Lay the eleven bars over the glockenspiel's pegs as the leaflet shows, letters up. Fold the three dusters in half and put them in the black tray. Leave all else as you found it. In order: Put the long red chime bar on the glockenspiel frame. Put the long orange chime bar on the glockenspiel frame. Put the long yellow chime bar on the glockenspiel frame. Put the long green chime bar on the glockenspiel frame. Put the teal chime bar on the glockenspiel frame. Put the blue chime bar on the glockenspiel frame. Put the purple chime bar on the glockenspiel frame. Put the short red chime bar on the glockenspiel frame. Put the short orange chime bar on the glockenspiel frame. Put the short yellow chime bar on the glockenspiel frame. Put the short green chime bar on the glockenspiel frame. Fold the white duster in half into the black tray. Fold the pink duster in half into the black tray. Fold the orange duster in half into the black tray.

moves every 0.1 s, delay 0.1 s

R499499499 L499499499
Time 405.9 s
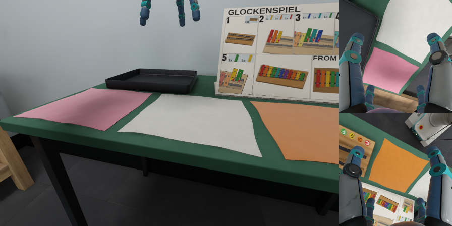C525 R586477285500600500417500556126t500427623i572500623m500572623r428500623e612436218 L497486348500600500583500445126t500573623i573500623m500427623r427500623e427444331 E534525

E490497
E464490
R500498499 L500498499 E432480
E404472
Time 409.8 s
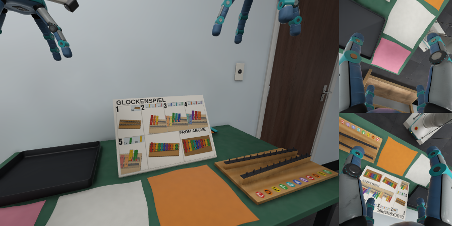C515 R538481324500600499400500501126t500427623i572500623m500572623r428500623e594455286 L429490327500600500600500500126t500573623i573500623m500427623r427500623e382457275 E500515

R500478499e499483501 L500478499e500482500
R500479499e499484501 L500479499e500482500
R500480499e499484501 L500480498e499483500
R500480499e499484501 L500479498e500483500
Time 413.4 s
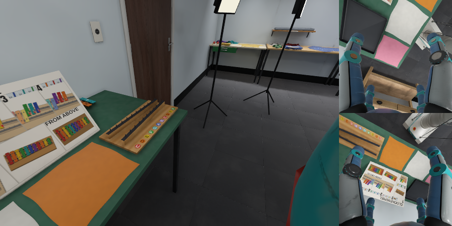C531 R446475318500600499437499422126t500427623i572500623m500572623r428500623e509452339 L375484235500600500562500578126t500573623i573500623m500427623r427500623e386452167 E449531

hold
hold
hold
hold
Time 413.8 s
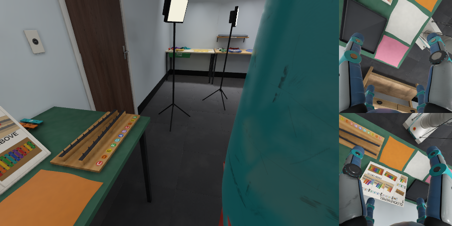C530 R432476309500600499449499414126t500427623i572500623m500572623r428500623e491453339 L375485216500600500550500587126t500573623i573500623m500427623r427500623e396453151 E440530

hold
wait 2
B500500497
B500500490
B500500481
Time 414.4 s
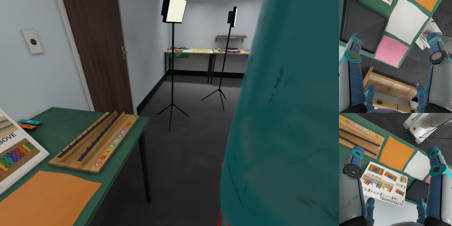C530 R432476309500600499450500414126t500427623i572500623m500572623r428500623e492453339 L375485216500600500550500587126t500573623i573500623m500427623r427500623e395453151 E440530

B500499472
R503499500 L502498500 B500499465
B500497459
L500499501 B500496453
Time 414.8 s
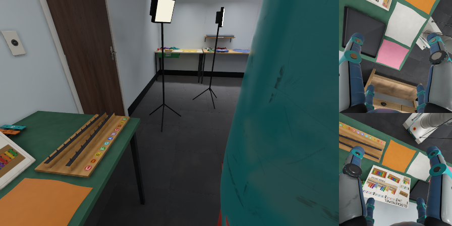C530 R432476309500600499450500414126t500427623i572500623m500572623r428500623e491453339 L375485216500600500550500587126t500573623i573500623m500427623r427500623e396453151 E440530

L500499501 B500494446
B500493441
R502498500 B500491436
R502498500 B500488433
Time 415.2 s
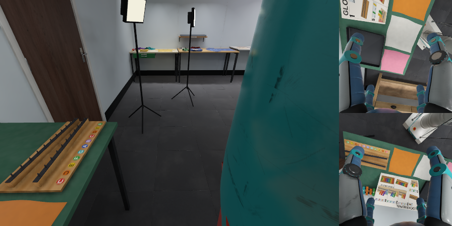C530 R432476309500600499450499414126t500427623i572500623m500572623r428500623e491453339 L375485216500600500550500587126t500573623i573500623m500427623r427500623e396453151 E440530

L501499500 B501486428
B502483424
L500499502 B502481423
B502479426
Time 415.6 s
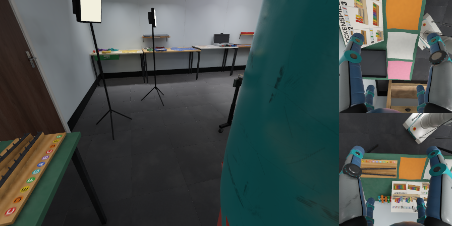C530 R432476309500600499450499414126t500427623i572500623m500572623r428500623e495453339 L375485217500600500550500587126t500573623i573500623m500427623r427500623e393453155 E440530

B502475428
R501498499 B502472429
L500499501 B501469429
B501467431
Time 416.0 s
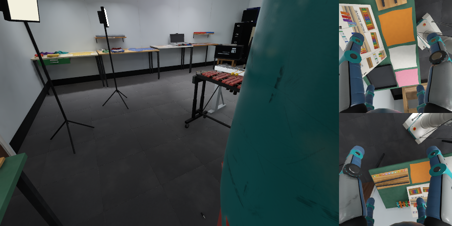C530 R432475309500600499450500414126t500427623i572500623m500572623r428500623e491453339 L375485217500600500550500587126t500573623i573500623m500427623r427500623e396453151 E440530

B501464433
B501460441
B500457450
B499454454
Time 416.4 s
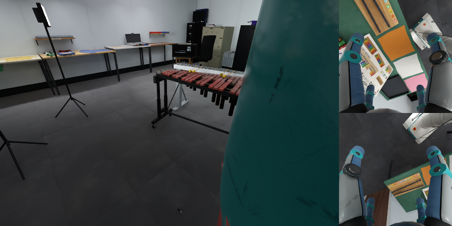C530 R433475309500600499450499414126t500427623i572500623m500572623r428500623e491453339 L375484217500600500550500587126t500573623i573500623m500427623r427500623e395453151 E440530

B499452458
B499449464
L501499500 B498447470
B498445476
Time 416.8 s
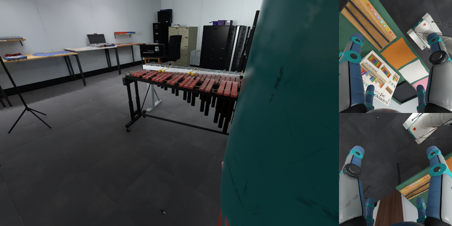C530 R433475309500600499450499414126t500427623i572500623m500572623r428500623e491453339 L375484217500600500550500587126t500573623i573500623m500427623r427500623e395453151 E440530

B497443482
B497441490
R501499498 L501498497 B496440489
B496440487
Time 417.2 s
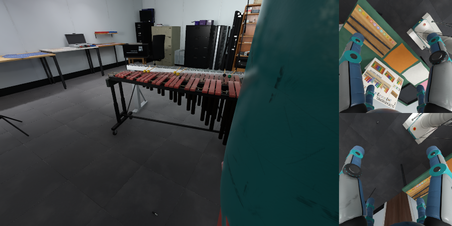C530 R433476309500600499450499414126t500427623i572500623m500572623r428500623e492453339 L375485217500600499550500587126t500573623i573500623m500427623r427500623e397453150 E440530

B496440484
B499440483
B506440485
R499500504500500500500 B515439506
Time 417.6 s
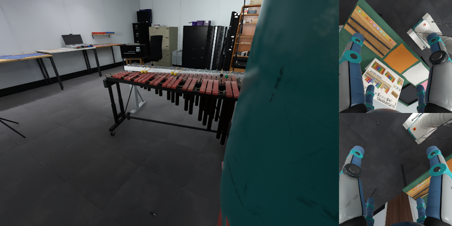C530 R433475309500600500450500414126t500427623i572500623m500572623r428500623e491453340 L375484216500600500550500587126t500573623i573500623m500427623r427500623e395453151 E440530

R495501502 B521439521
B526440522
B533440522
R504498500 L504497500 B540441523
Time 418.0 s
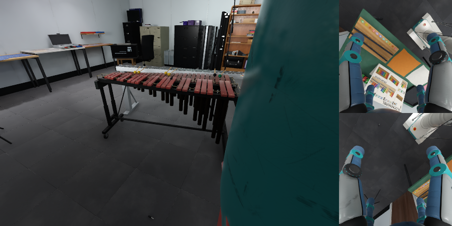C530 R432476309500600500450500414126t500427623i572500623m500572623r428500623e492453339 L375485216500600500550500587126t500573623i573500623m500427623r427500623e396453151 E440530

L500499502 B546442522
B552443522
B557444522
B561445522
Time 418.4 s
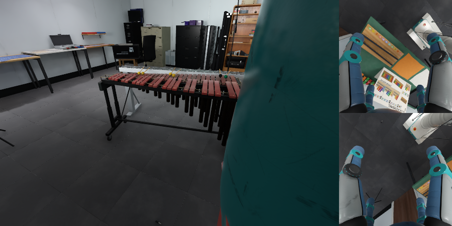C530 R432476309500600500450500414126t500427623i572500623m500572623r428500623e489453340 L375485216500600500550500587126t500573623i573500623m500427623r427500623e393453152 E440530

B565446522
B569447522
B572448522
B574449522
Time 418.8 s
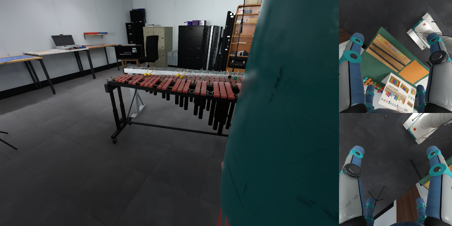C530 R432475309500600500450500414126t500427623i572500623m500572623r428500623e488453341 L375484216500600500550500587126t500573623i573500623m500427623r427500623e392453153 E440530

B575451522
B576452522
B577453522
B576454522
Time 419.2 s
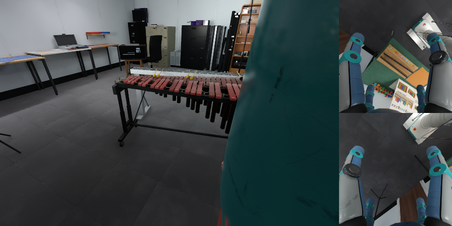C530 R432476309500600500450500414126t500427623i572500623m500572623r428500623e491453339 L375485216500600500550500587126t500573623i573500623m500427623r427500623e396453151 E440530

B574456522
B574457522
B572458522
B569459522
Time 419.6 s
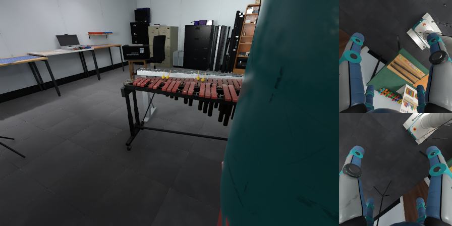C530 R432476309500600500450500414126t500427623i572500623m500572623r428500623e491453339 L375485216500600500550500587126t500573623i573500623m500427623r427500623e396453151 E440530

B566460523
B562461523
R502498498 L502498498 B558462523
B553463523
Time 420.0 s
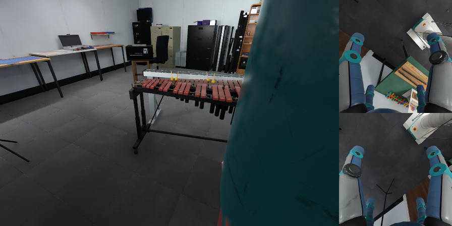C530 R432476309500600500450500414126t500427623i572500623m500572623r428500623e492453339 L375485216500600500550500587126t500573623i573500623m500427623r427500623e396453150 E440530

B549463523
B543464523
B537465523
B530465523
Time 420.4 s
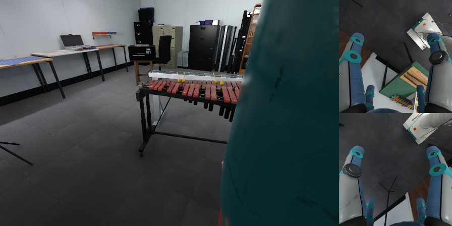C530 R432476309500600500450500414126t500427623i572500623m500572623r428500623e492453338 L375485216500600500550500587126t500573623i573500623m500427623r427500623e396453150 E440530

B524465523
B518465523
B512466523
hold
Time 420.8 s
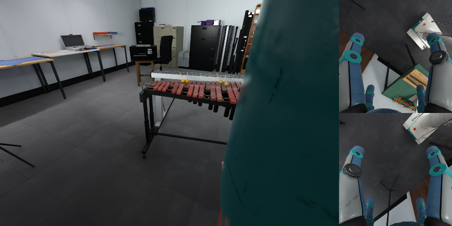C530 R432476309500600500450500414126t500427623i572500623m500572623r428500623e491453339 L375485216500600500550500587126t500573623i573500623m500427623r427500623e396453150 E440530

hold
hold
hold
hold
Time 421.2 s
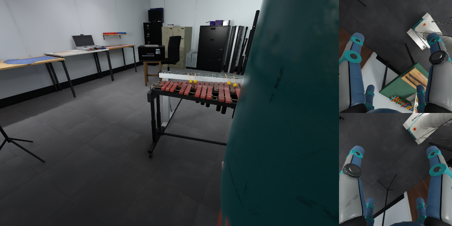C530 R432475309500600500450500414126t500427623i572500623m500572623r428500623e491453339 L375485216500600500550500587126t500573623i573500623m500427623r427500623e396453151 E440530

hold
L501499499
hold
hold
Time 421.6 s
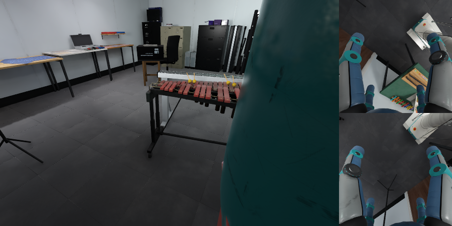C530 R432476309500600500450500414126t500427623i572500623m500572623r428500623e492453339 L375485216500600500550500587126t500573623i573500623m500427623r427500623e396453150 E440530

hold
R501502502500502500500t500507500i494500500m500494500r506500500 B500500500
R504504503500505500500t500512500i488500500m500488500r512500500e507498505
R509505505500508500500t500511500e512494508
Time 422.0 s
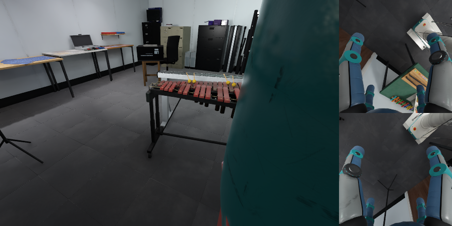C530 R432476309500600500449500414126t500429623i571500623m500571623r429500623e492453339 L375485216500600500549500587126t500573623i573500623m500427623r427500623e396453150 E440530

R510507506500511500500t500509499i490500499m500490499r510500499e514493509
R510512509500514500500t500506500i490500500m500489500r510500500e517495511
R511515511500515500500t500505500i489500500m500489500r511500500e520495512 L500500499
R513515511500516500500t500505500i488500500m500488500r512500500e519496511
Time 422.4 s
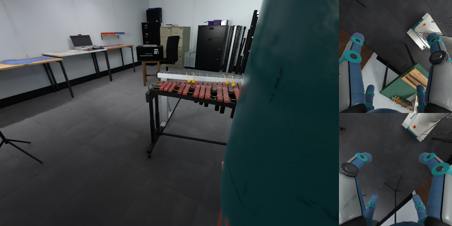C530 R436481313500600500434500425099t500443623i556500623m500555623r444500623e500450344 L375485216500600500550500587126t500573623i573500623m500427623r427500623e396453151 E440530

R514514511500517500500t500506500i489500500m500489500r511500500e518500511
R514514511500517500500t500507500i489500500m500489500r511500500
R512514511500517500500t500508500i488500500m500488500r512500500 L501498499
R512515510500517500500t500509500i488500500m500488500r512500500
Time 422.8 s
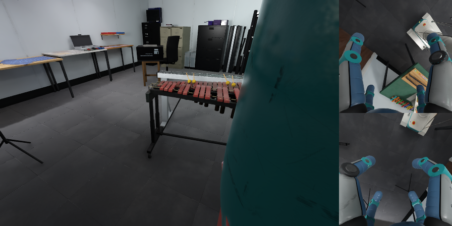C530 R441487317500600500419500442082t500449623i545500623m500544623r455500623e505450348 L375485216500600500550500587126t500573623i573500623m500427623r427500623e396453150 E440530

R512515510500517500500t500509500i488500500m500488500r512500500
R513514510500517500500t500510500i495500500m500495500r505500500
R513514510500516500500t500512500i495500500m500495500r505500500
R512514510500516500500i499500500m500499500r501500500
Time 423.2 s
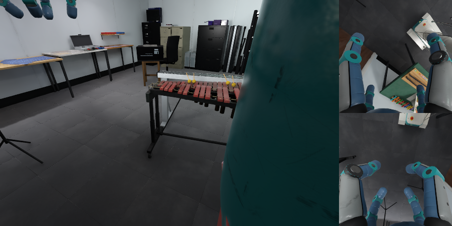C530 R446495323500600500406500467057t500461623i532500623m500532623r468500623e513454352 L375485216500600500550500587126t500573623i573500623m500427623r427500623e396453150 E440530

R512514510500517500500t500507498i485500496m500485496r515500496
R512514510500517500500t500503500i498500500m500498500r502500500
R513514510500517500500t500508497i489500496m500489496r511500496 L501499500
R513514509500517500500t500502500i505500501m500505501r495500501
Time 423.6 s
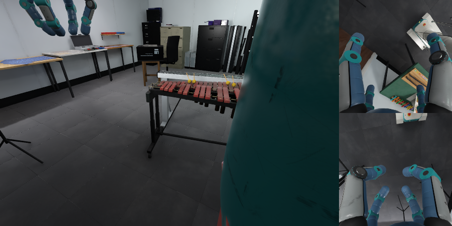C530 R451502327500600499400500492042t500469623i525500622m500524622r475500622e520456355 L375485216500600500550500587126t500573623i573500623m500427623r427500623e396453150 E440530

R512515509500517500500t500500501
R512514509500516500500
R512514508500516500500t500499501
R512514509501517500500
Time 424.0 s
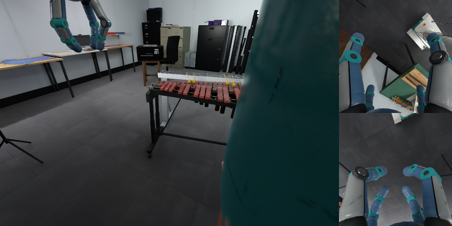C530 R456509331500600499401500517044t500471623i528500623m500528623r472500623e526459357 L375485216500600500550500587126t500573623i573500623m500427623r427500623e396453151 E440530

R511514508501517500500
R511514508500517500500
R511514508500516501500
R511514508500516500500
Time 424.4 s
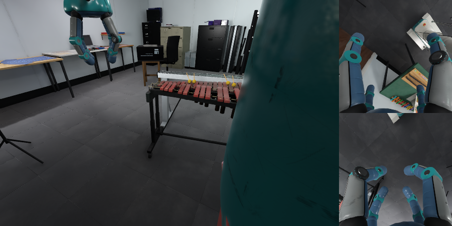C530 R461516335500600500409500542044t500471623i529500623m500528623r471500623e531461358 L375485216500600500550500587126t500573623i573500623m500427623r427500623e396453151 E440530

R511514508500517500500
R511514508500517500500
R511514507500516500500
R511514507500517500500
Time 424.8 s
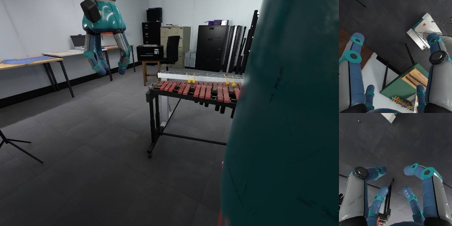C530 R464521339500600500421500561044t500471623i529500623m500528623r471500623e535462358 L375485216500600500550500587126t500573623i573500623m500427623r427500623e396453151 E440530

R511514506500517501500
R512514506500517500500
R512514505500517500500
R512514505501516500500
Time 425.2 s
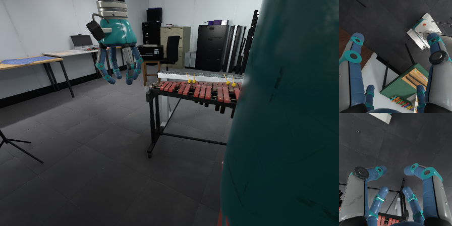C530 R470529342500600499441501581044t500471623i529500623m500528623r471500623e540465359 L375485216500600500550500587126t500573623i573500623m500427623r427500623e396453151 E440530

R513514504501516500500
R513514504500517500500
R513514504500517501500
R514513503500517500500
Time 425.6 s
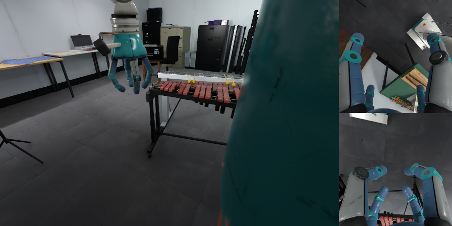C530 R474535344500600500460500592044t500471623i529500623m500528623r471500623e544466359 L375485216500600500550500587126t500573623i573500623m500427623r427500623e396453151 E440530

R514514502500517500500
R514514502500516500500
R514514502500516500500
R514514502500517500500
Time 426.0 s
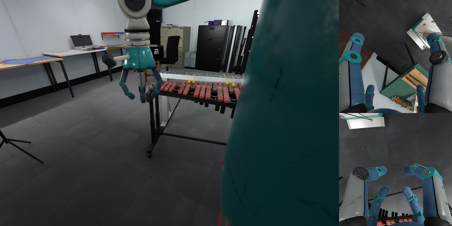C530 R480542345500600500485500599044t500471623i529500623m500528623r471500623e548467359 L375485216500600500550500587126t500573623i573500623m500427623r427500623e396453151 E440530

R515514501500517500500
R515513501500517501500
R515513501501517500500
R514514500501516500500
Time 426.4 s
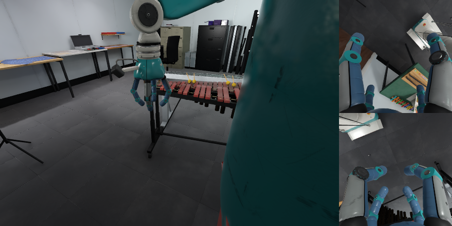C530 R487549346500600500514500599044t500471623i529500623m500528623r471500623e554468358 L375485216500600500550500587126t500573623i573500623m500427623r427500623e396453151 E440530

R514514500500516500500
R515514500500517500500
R515514499500517500500
R515513499500516500500
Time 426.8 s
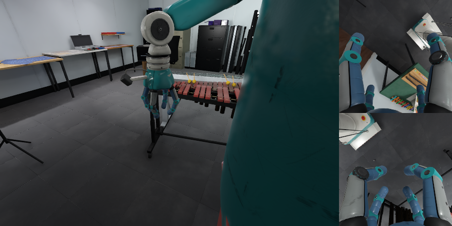C530 R492555346500600500535500594044t500471623i529500623m500528623r471500623e557469358 L375485216500600500550500587126t500573623i573500623m500427623r427500623e396453151 E440530

R515513499500516501500e506500498
R515513499500517501500e506500498
R514513498500517500500e506503499
R513512498500514500500e504504499
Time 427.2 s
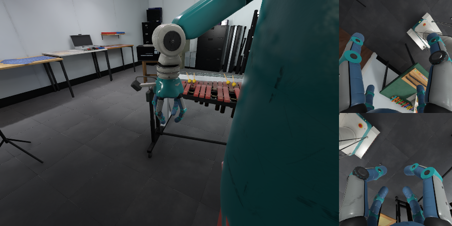C530 R498560346500600500557500582044t500471623i529500623m500529623r471500623e560468357 L375484216500600500550500587126t500573623i573500623m500427623r427500623e396452151 E440530

R511510499501511500500
R509507499500509500500
R505503499500506500500
R503502499500503500500
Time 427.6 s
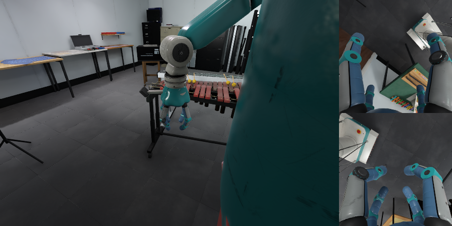C530 R503566345500600500572500569044t500471623i529500623m500529623r471500623e562470357 L375485216500600500550500587126t500573623i573500623m500427623r427500623e396453151 E440530

R502500499500501500500
hold
hold
hold
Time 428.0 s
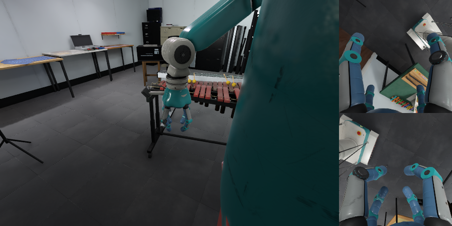C530 R503567345500600500573500568044t500471623i529500623m500529623r471500623e562471357 L375484216500600500550500587126t500573623i573500623m500427623r427500623e396453151 E440530

hold
R501498500
R501497500
hold
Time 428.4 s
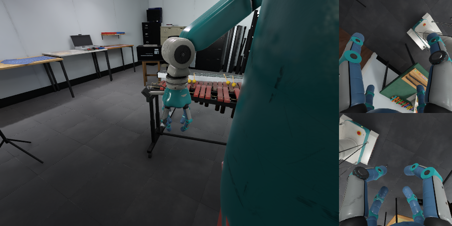C530 R503566345500600500573500568044t500471623i529500623m500529623r471500623e562471357 L375484216500600500550500587126t500573623i573500623m500427623r427500623e396453151 E440530

hold
hold
B503500500
R501499499 B511500500
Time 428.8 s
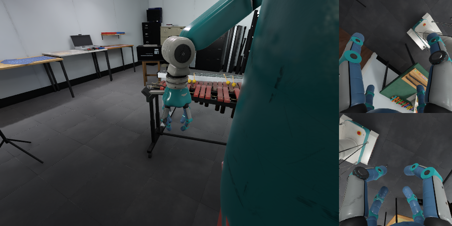C530 R503566345500600500573500568044t500471623i529500623m500528623r471500623e562470357 L375484216500600500550500587126t500573623i573500623m500427623r427500623e396453151 E440530

B522500500
B533500500
B544500500
B552500501
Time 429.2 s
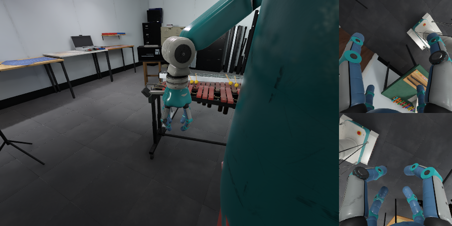C530 R503566345500600500573500568044t500471623i529500623m500529623r471500623e561470357 L375484216500600500550500587126t500573623i573500623m500427623r427500623e395453151 E440530

B558500501
R500499500 B563500501
B564500501
B564500501
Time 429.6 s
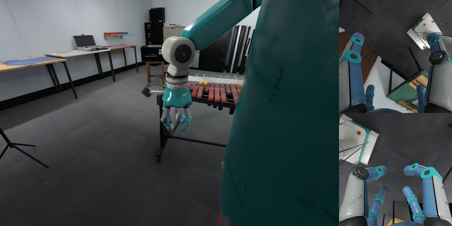C530 R503566345500600500573500568044t500471623i529500623m500529623r471500623e559470358 L375484216500600500550500587126t500573623i573500623m500427623r427500623e393453152 E440530

B562500501
B556500501
B548500501
B537500501
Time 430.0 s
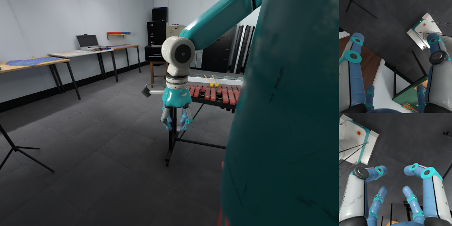C530 R503566345500600500573500568044t500471623i529500623m500529623r471500623e561470357 L375485216500600499550500587126t500573623i573500623m500427623r427500623e394453151 E440530

B527500501
B515500501
B505500500
B502501494
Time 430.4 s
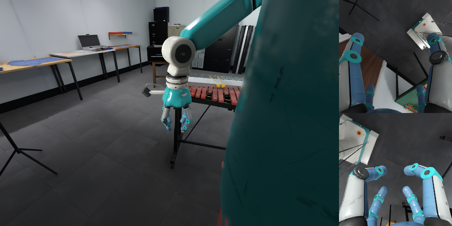C530 R504566345500600500573500568044t500471623i529500623m500528623r471500623e563470356 L375485216500600499550500587126t500573623i573500623m500427623r427500623e396453150 E440530

B504501486
B505500475
R499500501 B507500466
L501499502 B509499461
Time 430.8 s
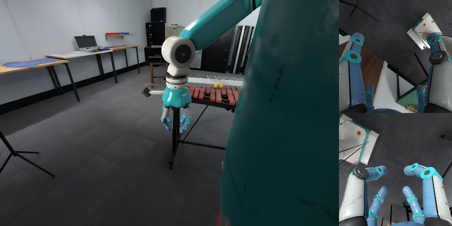C530 R503566345500600500573500568044t500471623i529500623m500528623r471500623e562470357 L375484216500600500550500587126t500573623i573500623m500427623r427500623e396453151 E440530

R502499500 B510498457
B512496454
B515495449
B516493447
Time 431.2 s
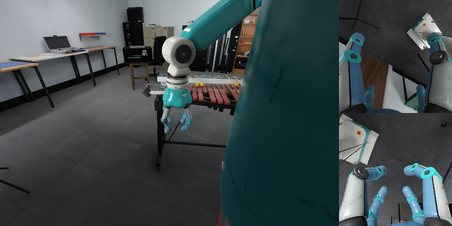C530 R504566345500600500573500568044t500471623i529500623m500529623r471500623e562470357 L375484217500600500550500587126t500573623i573500623m500427623r427500623e395453151 E440530

B517492446
B519490445
B521487445
R500499501 B522486443
